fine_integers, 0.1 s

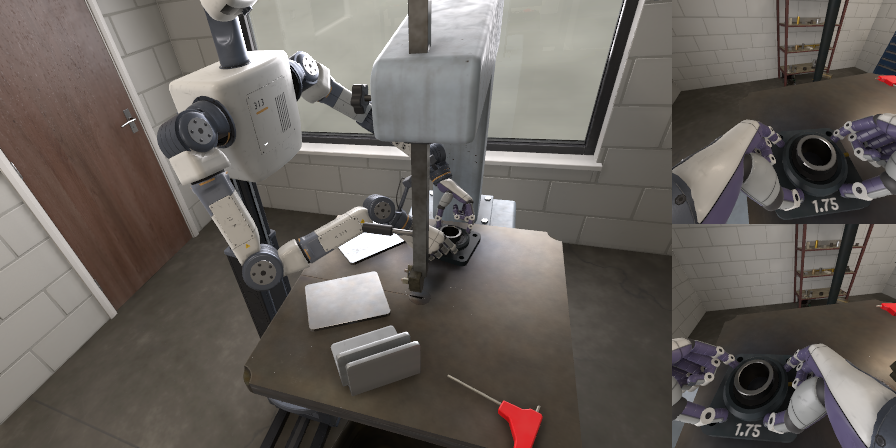R 552 63 32, 18 58 -80, 94 -34 -4, 46, tips 15 5 125, 15 88 125, 6 44 74, -10 40 66, -21 39 59. L 564 154 32, 1 -58 -81, -100 -8 4, 46, tips 15 -5 124, 15 -89 126, 6 -43 75, -10 -40 66, -21 -39 60. Base. Camera 762 -741 731, -45 67 -59, 87 47 -13
55238,6328,3204,-21865,-15039,-6961,4573,1497,520,12478,1521,8819,12496,611,4369,7447,-973,4027,6615,-2077,3915,5942,56450,15360,3249,19421,-17724,5848,4561,1496,-544,12423,1521,-8863,12557,616,-4345,7451,-984,-4045,6610,-2122,-3904,5978,0,0,0

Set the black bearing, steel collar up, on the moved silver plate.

55881,8800,2903,-21867,-15021,-6912,4528,1505,522,12478,1498,8790,12499,612,4372,7474,-983,3961,6570,-2112,3915,5851,56403,12958,2847,19439,-17713,5805,4484,1493,-554,12425,1509,-8755,12561,617,-4345,7493,-987,-4044,6655,-2055,-3859,5980,-2,4,2
